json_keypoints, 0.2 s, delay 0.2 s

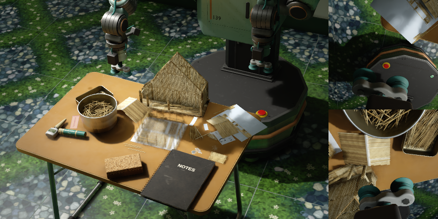R 599 -212 139, 0 0 -100, 0 -100 0, 40. L 443 225 172, 0 0 -100, 0 -100 0, 40. Camera 1853 678 1193, -67 -39 -63, -46 89 -6
{"right": {"points": [598.7, -212.4, 259.4, 598.6, -182.4, 139.4, 598.7, -242.4, 139.4]}, "left": {"points": [443.3, 224.8, 291.6, 443.2, 195.1, 171.5, 443.1, 255.1, 171.6]}}

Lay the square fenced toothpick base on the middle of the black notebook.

{"right": {"points": [598.7, -212.4, 259.0, 598.6, -182.4, 139.0, 598.7, -242.4, 139.0]}, "left": {"points": [454.1, 212.7, 298.3, 454.1, 182.7, 178.3, 454.1, 242.7, 178.3]}}
